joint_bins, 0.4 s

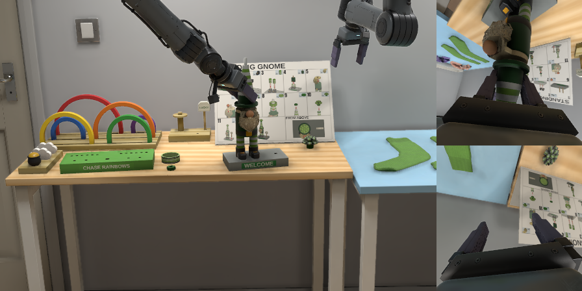R joints -21 -8 4 126 47 -85 -56, 335 -301 273, 31 0 -95, -1 100 0, 94. L joints 26 67 -103 118 11 -6 27, 218 142 221, 29 -71 -64, 92 38 0, 50. Torso joints 786. Base. Camera -1465 908 614, 89 -35 -29, -38 -93 -3

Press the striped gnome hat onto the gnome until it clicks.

128 128 128 128 128 128 128 255 125 121 128 118 130 132 128 108 128 128 128 128
